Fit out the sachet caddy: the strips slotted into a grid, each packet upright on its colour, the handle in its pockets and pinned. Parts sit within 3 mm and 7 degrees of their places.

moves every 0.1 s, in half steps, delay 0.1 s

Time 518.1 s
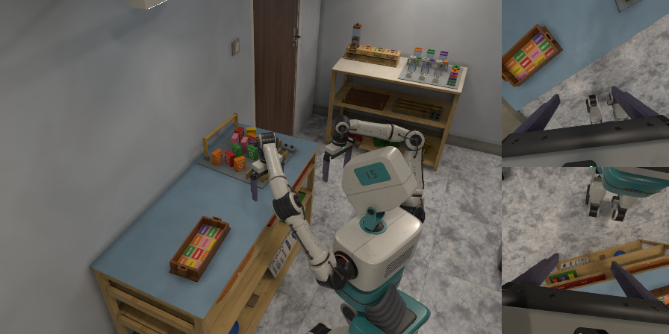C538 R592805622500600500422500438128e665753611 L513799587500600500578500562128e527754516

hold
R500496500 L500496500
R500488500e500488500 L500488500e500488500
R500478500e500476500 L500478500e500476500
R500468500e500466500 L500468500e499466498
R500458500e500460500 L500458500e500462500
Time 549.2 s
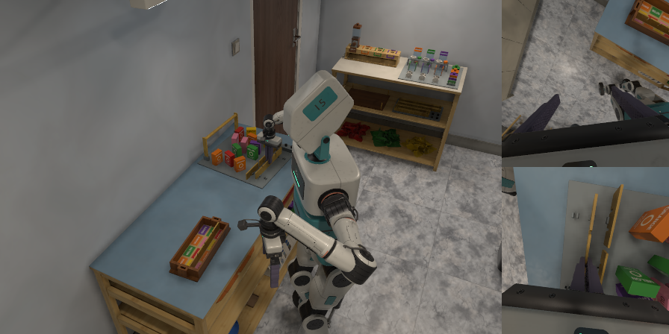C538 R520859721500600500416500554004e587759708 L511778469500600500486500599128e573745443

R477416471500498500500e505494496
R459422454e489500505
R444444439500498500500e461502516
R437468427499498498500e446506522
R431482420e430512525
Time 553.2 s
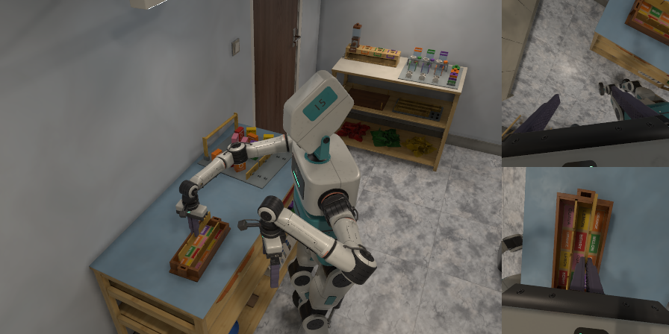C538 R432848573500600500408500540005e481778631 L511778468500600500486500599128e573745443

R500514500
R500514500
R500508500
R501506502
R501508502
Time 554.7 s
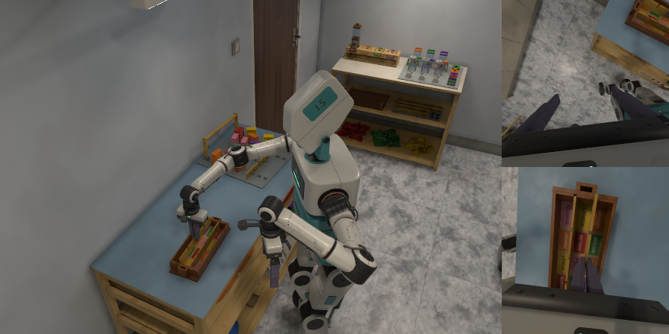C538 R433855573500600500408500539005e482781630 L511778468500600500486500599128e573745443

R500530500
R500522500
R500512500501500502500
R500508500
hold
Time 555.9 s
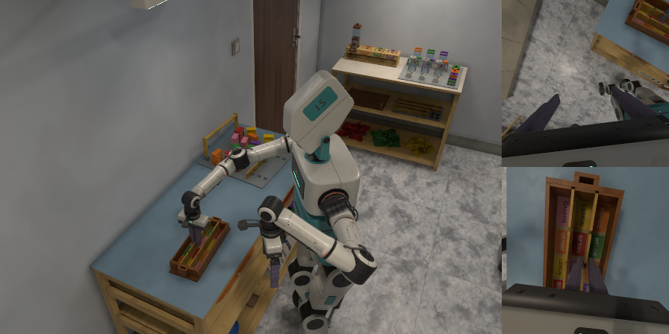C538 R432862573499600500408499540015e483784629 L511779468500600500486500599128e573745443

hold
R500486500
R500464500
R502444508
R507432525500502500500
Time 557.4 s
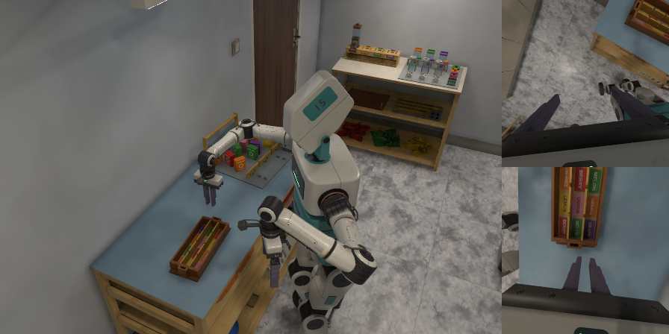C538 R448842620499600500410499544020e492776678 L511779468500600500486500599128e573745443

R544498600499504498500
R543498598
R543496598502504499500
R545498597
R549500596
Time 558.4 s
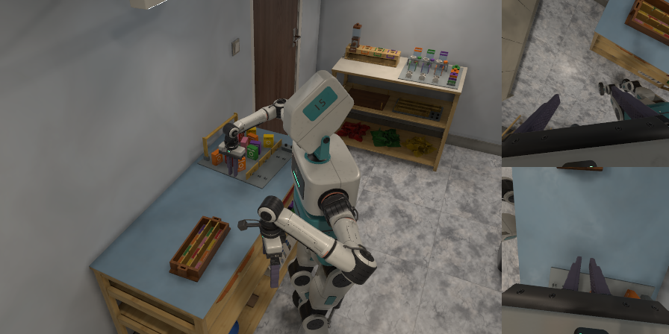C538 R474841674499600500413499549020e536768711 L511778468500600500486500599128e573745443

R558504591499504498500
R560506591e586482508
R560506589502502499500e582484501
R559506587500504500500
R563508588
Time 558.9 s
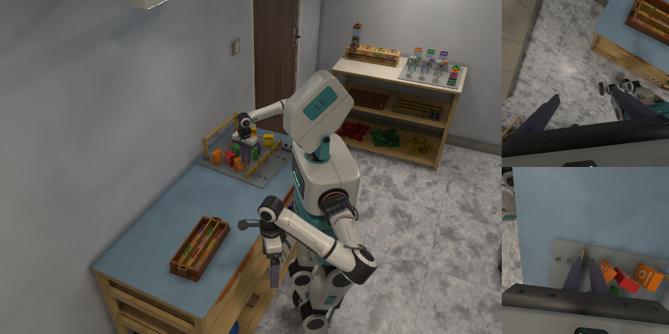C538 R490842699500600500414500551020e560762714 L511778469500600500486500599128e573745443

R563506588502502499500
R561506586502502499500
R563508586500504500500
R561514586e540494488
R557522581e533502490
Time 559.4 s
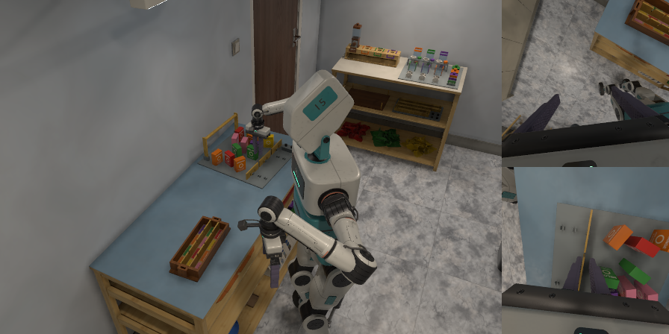C538 R509845725500600499416500554020e580757711 L511779468500600500486500599128e573745443

R543528562502502499500
R524532532
R507528510
R501516502
R500506500
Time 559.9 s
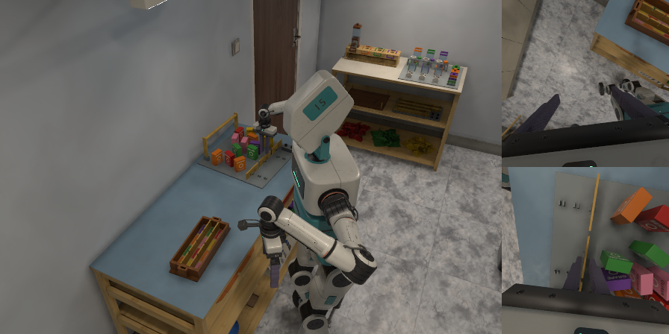C538 R515852734500600500416500554020e581757710 L511778468500600500486500599128e573745443

hold
hold
hold
R500510500
R500522500500500500497
R500534500
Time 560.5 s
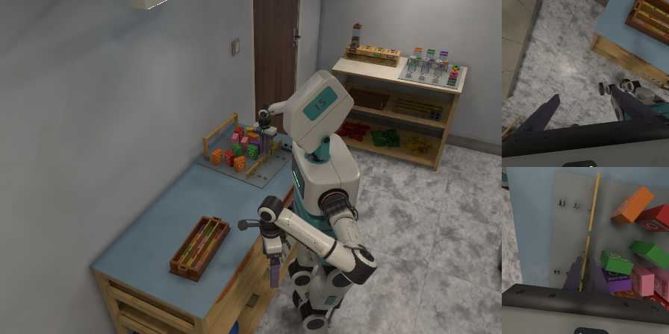C538 R515853734500600500416500554020e581757711 L511778468500600500486500599128e573745443

R500538500
R499534498
R500524500500500500497
R500514500
R500504500500500500497
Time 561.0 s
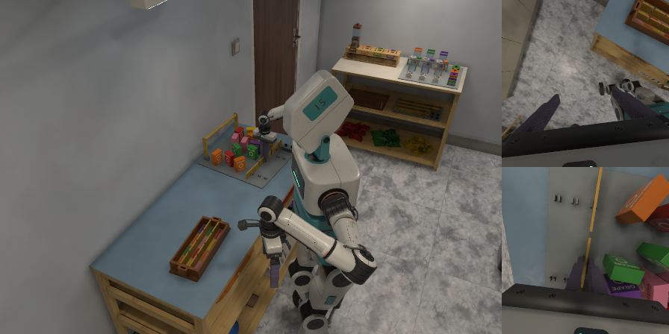C538 R515862734500600500416500554014e578759712 L511778468500600500486500599128e573745443

hold
R500498500500500500497
R500500500
R500500500500500500497
hold
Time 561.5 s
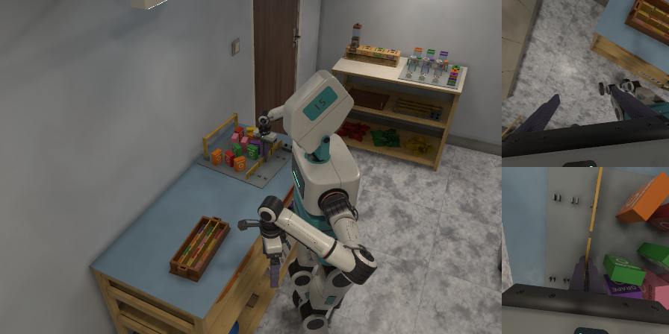C538 R515862734500600500416500554006e577759712 L511778468500600500486500599128e573745443

hold
hold
R500488500e510502497
R499472498500500500508e515500495
R496446495e521496494
R492426488500504500500
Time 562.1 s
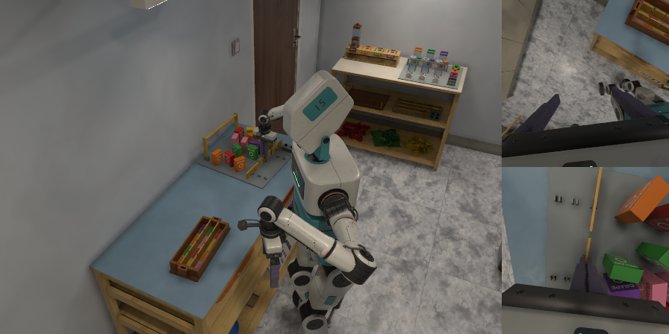C538 R515858733500600500416500554004e580758711 L511778469500600500486500599128e573745443

R479420471500508500500
R466424454500512500500
R452444435499516498500
R444466423498520499500
R440482418498522501500e456514513
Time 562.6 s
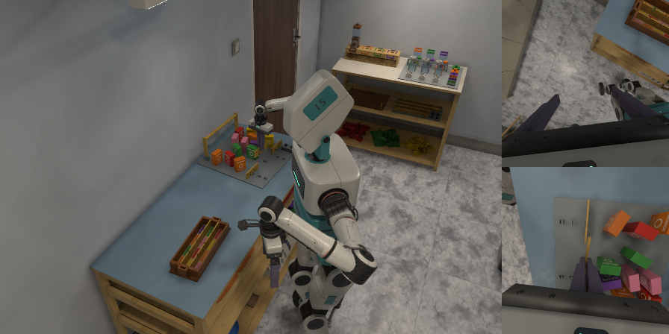C538 R508840723500600501421500562004e580756711 L511779468500600500486500599128e573745443

R440490416498522501500e448518513
R437494414500522500500e439518514
R439496414500522500500
R439494414501522502500
R441494413498524501500
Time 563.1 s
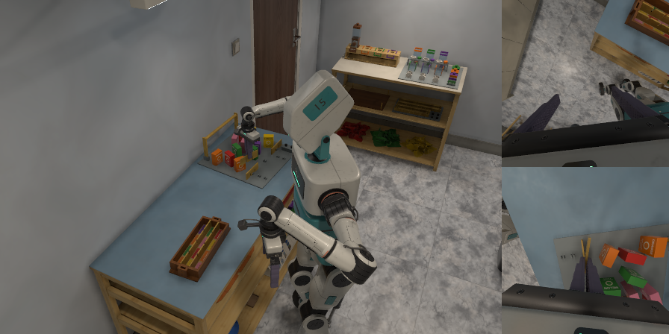C538 R491837700501600500436500577004e564760714 L511778468500600500486500599128e573745443

R443494413498524501500
R443496413500522500500
R444496410500522500500
R446498410498524501500
R448498409499524502500
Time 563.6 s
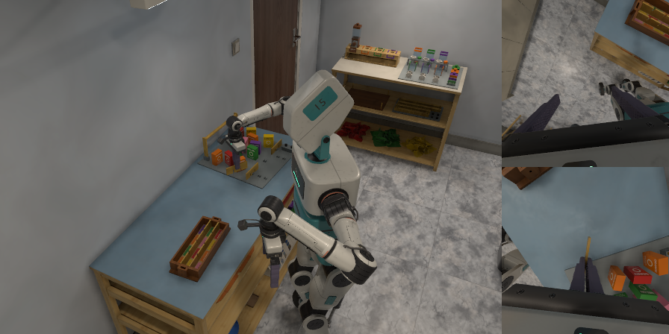C538 R476835676501600500453500589004e541767713 L511778469500600500486500599128e573745443

R452498408501524502500
R454498407500524500500
R453500405500524500500e416512454
R455502405501524502500
R457502404499524502500
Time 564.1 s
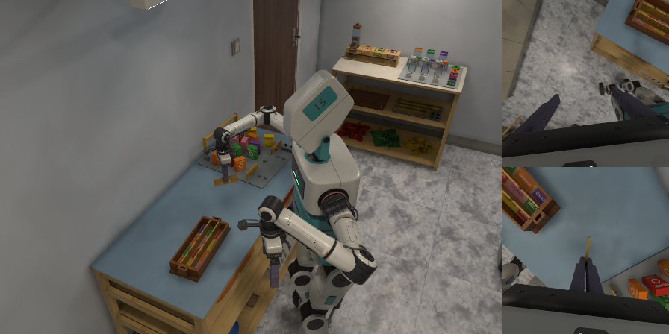C538 R462835650501600500475500597004e516772702 L511779469500600500486500599128e573745443

R461504403498524501500
R463502403500524500500
R465504402501524502500
R466504399499524502500
R469506401498524501500
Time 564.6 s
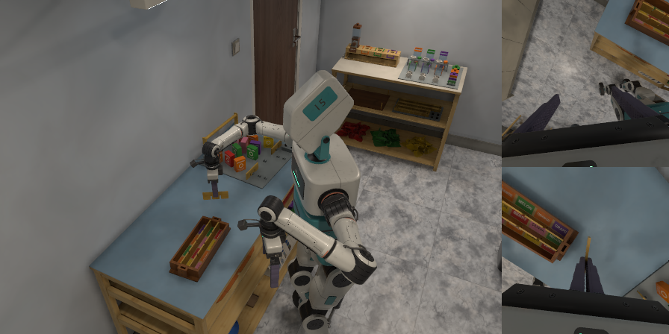C538 R452836623501600501498499600004e496776683 L511778468500600500486500599128e573745443

R469506401498524501500
R471508400501524502500
R472508398501524502500
R472508398499524502500
R473510402499524502500
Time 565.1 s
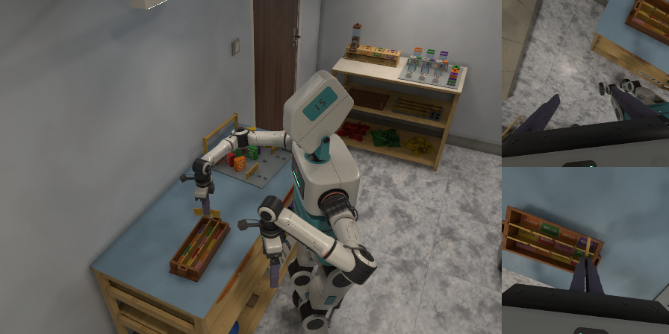C538 R443838592501600500523499597004e483777652 L511778468500600500486500599128e573745443

R474518405499522502500
R476526413499520502500
R484532444498514501500
R491532478
R497524497
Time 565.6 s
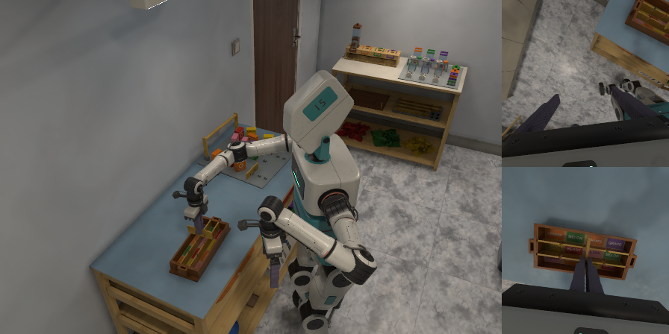C538 R438844571501600500540500592004e481779632 L511779468500600500486500599128e573745443

R498516501501500502500
R500510500
R500506500
hold
hold
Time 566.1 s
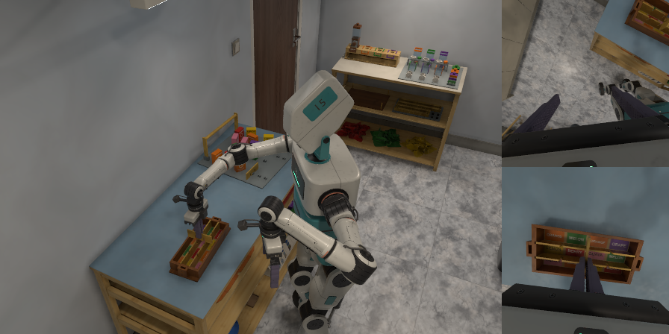C538 R437848571500600500540500592004e482780632 L511778468500600500486500599128e573745443

hold
R498512501504500505500
R498522501506498513500
R500522500
R501518502
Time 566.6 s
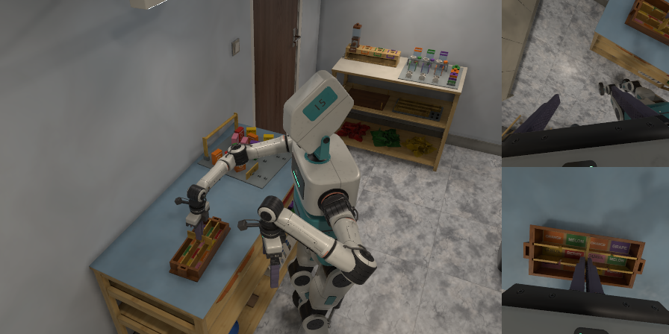C538 R437851571494600503539500592004e482782633 L511778468500600500486500599128e573745443

R500522500
R498526501
R497528503
R495524504500500500508
R497522503
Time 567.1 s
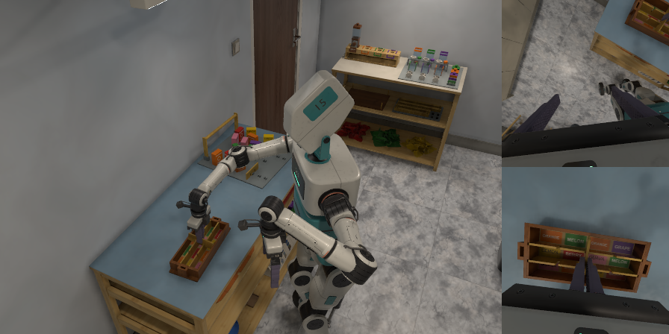C538 R438855571494600503539500592005e482784632 L511778468500600500486500599128e573745443

R497526503
R499532502
R501534502
R501528502
R500518500
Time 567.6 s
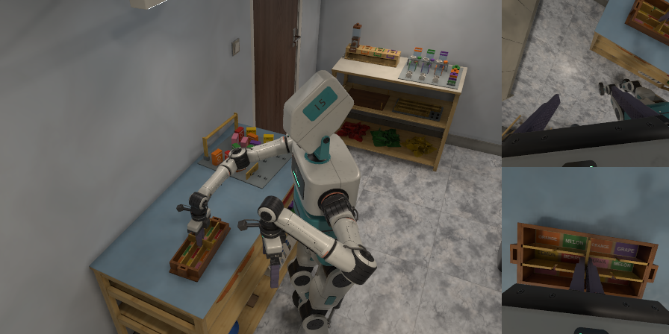C538 R437861571494600503539500592005e483786632 L511779468500600500486500599128e573745443

hold
R500502500
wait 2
R502488499
R502476499
R500466500
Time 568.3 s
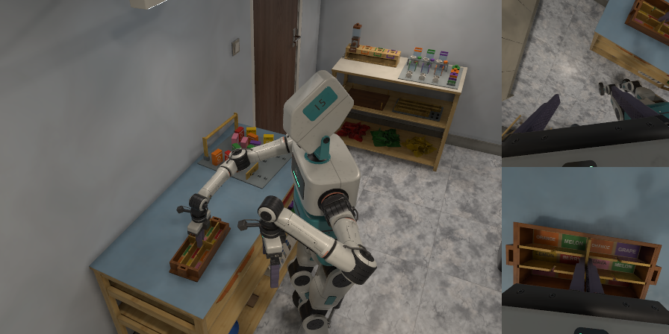C538 R437862571494600503539500592005e483787632 L511778468500600500486500599128e573745443

R500464500
R500462500
R500464500
R500466500
R500472500
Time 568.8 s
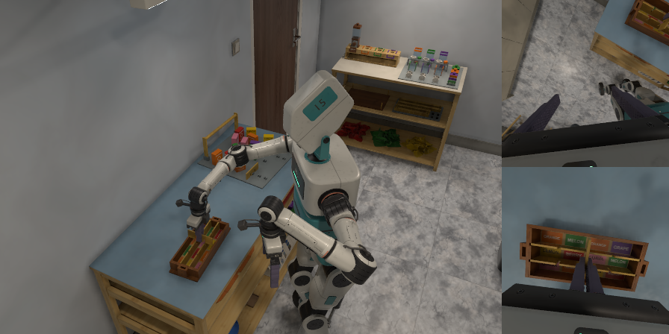C538 R437852571494600503539500592005e482782633 L511778468500600500486500599128e573745443

R500484500
hold
hold
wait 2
R500506500
R500512500
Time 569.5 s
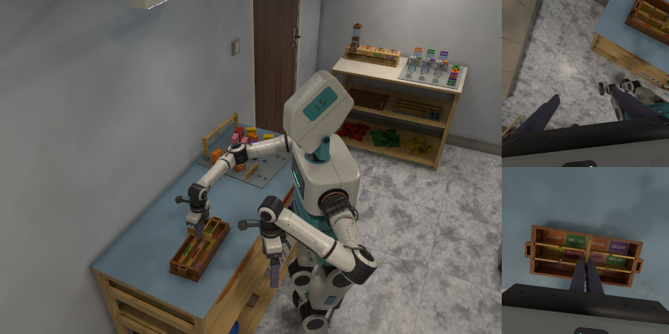C538 R437849571494600503539500592005e482780633 L511778468500600500486500599128e573745443

R500514500
R500514500
R500512500
R500508500
R500504500
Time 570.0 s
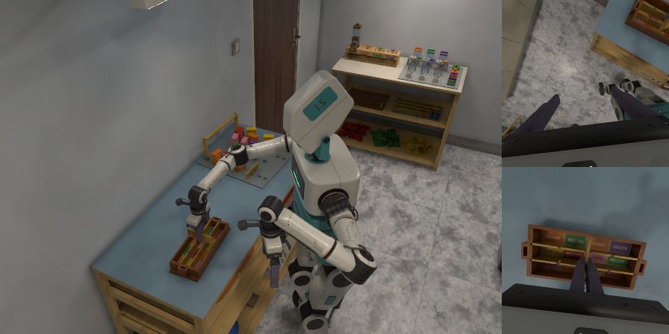C538 R437852571494600503539500592005e482782633 L511778468500600500486500599128e573745443

R500504500
hold
hold
hold
R500506500
R502514499
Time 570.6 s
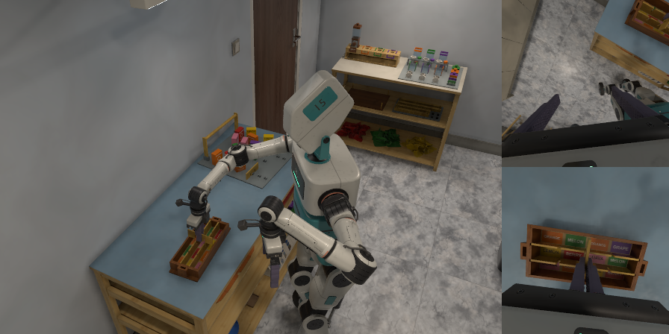C538 R437853571494600503539500592005e482782633 L511778468500600500486500599128e573745443

R502518499
R500518500
R498522501
R499526498
R500522500
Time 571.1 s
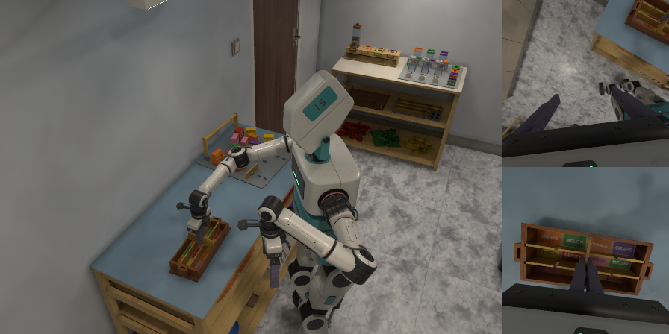C538 R437859571494600503539500592005e483785632 L511778468500600500486500599128e573745443

R500518500
R500516500
R501514498
R502518499
R502522499
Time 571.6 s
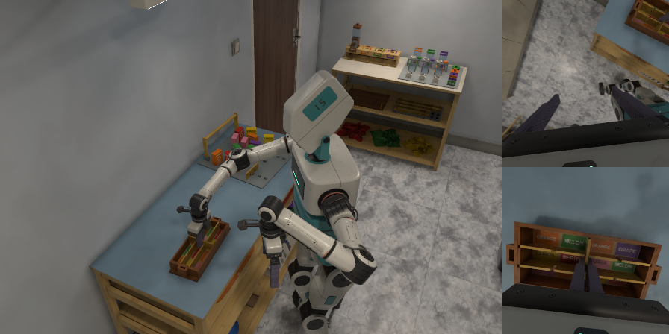C538 R437863571494600503539500592005e483787631 L511778469500600500486500599128e573745443

R502520499
R499514498
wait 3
R500504500500500500510
hold
hold
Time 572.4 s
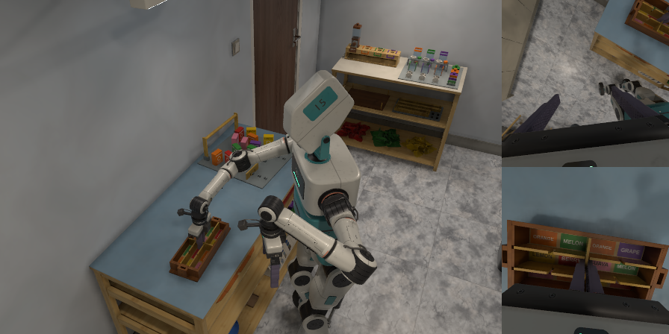C538 R437866571494600503539500592005e484789630 L511778469500600500486500599128e573745443

hold
hold
hold
R501488502
R501466502
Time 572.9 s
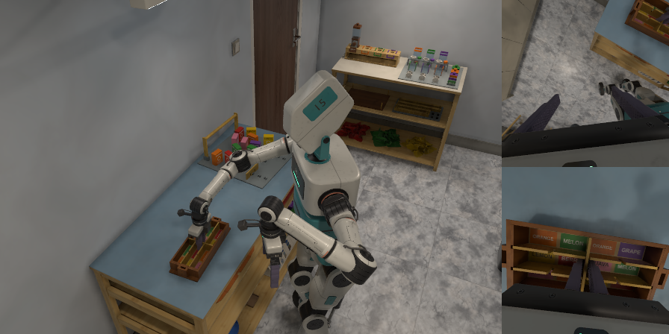C538 R437867571494600503539500592015e484789630 L511778468500600500486500599128e573745443

R501442502
R501424504
R506418521500496500503
R514424548499490498500
R520442573499486498500
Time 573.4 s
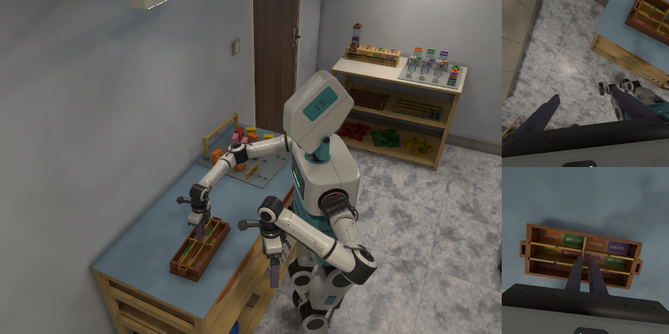C538 R439847577494600502536500593018e482780640 L511779468500600500486500599128e573745443

R525466591499484498500
R528486600501482498500
R528494602501480498500
R528496602499480498500
R530496602499480498500
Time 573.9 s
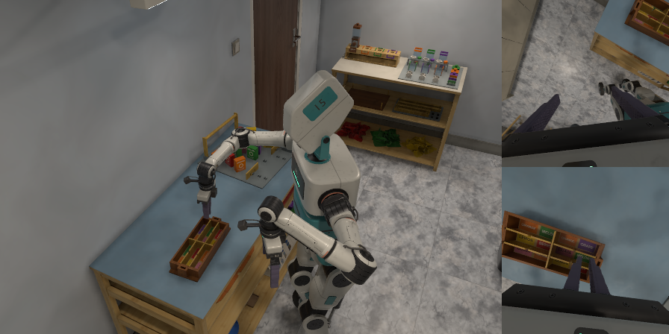C538 R445841600494600501521500598018e485778662 L511779468500600500486500599128e573745443

R530494602501480498500
R529494600501480498500
R529496600501480496500
R532496601501480496500
R534496601501480498500
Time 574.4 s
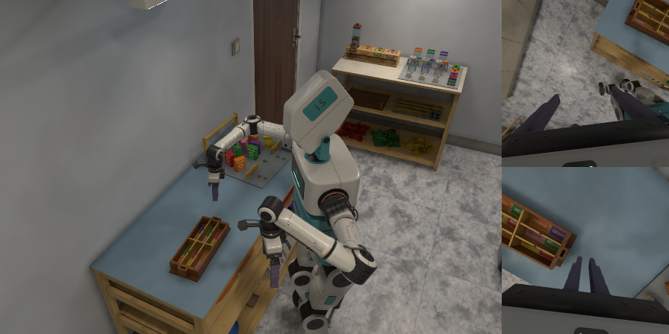C538 R454840631495600500500500600018e503776691 L511778468500600500486500599128e573745443

R537496597501480498500
R539498597501480498500
R539498597500482500500
R542498598500482500500
R543498598501480498500
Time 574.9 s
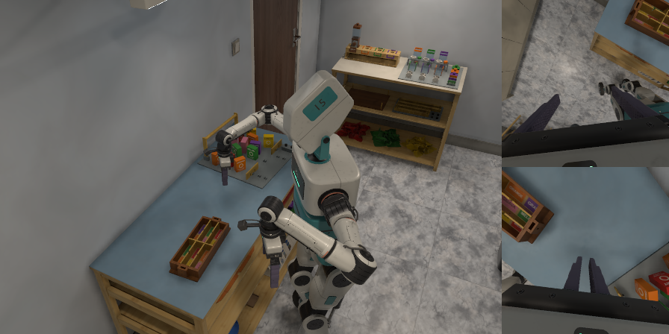C538 R463839656495600499483500599018e520773705 L511778468500600500486500599128e573745443

R547500595501480498500
R546500593501480498500
R549500594501480498500
R551500593500480500500
R552502591499480498500
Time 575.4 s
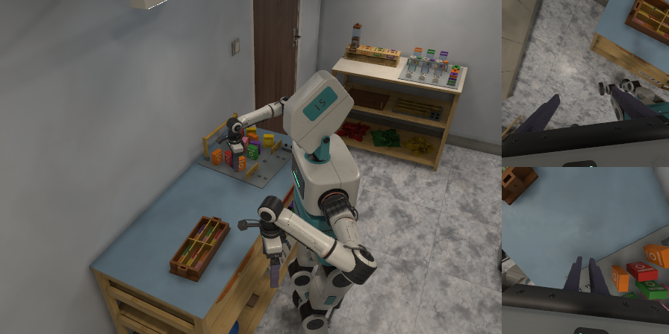C538 R476839682497600499465500594018e544766713 L511778468500600500486500599128e573745443

R554502590501480498500e572482504
R556502590502480499500e568486499
R557504587502480499500
R559504587501480498500
R559504587501480498500
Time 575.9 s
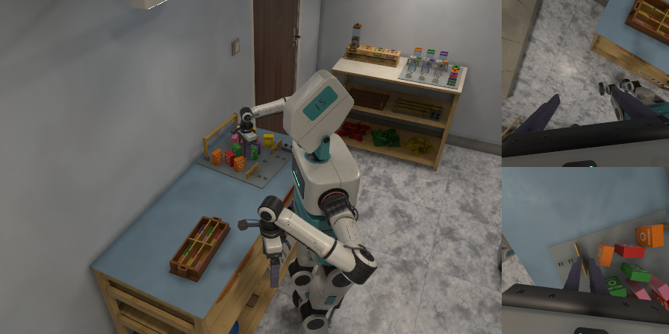C538 R493840709498600499446500584018e568759714 L511778468500600500486500599128e573745443

R561506586502480499500
R563506586502480499500
R567504585501480498500e542494488
R566504583500480500500e538500489
R564506583500482500500e531502491
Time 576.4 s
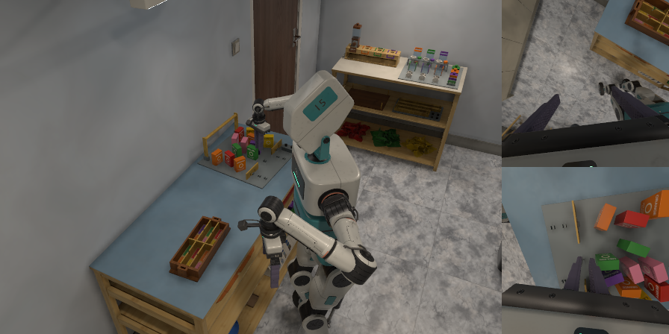C538 R510841733499600499431500573018e581756710 L511779468500600500486500599128e573745443

R564506583502482499500e523502493
R564508583503480497500
R566508583501480498500
R563516579502480499500
R557528573502482499500
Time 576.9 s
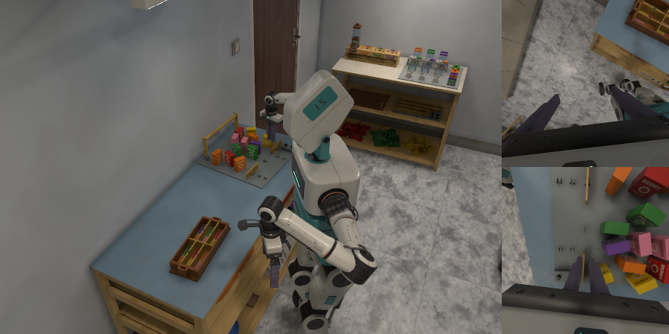C538 R526843753500600499421500561018e584757709 L511779468500600500486500599128e573745443

R541536553502488499500
R518536526502494499500
R504528507e498514501
R500516500
R500508500
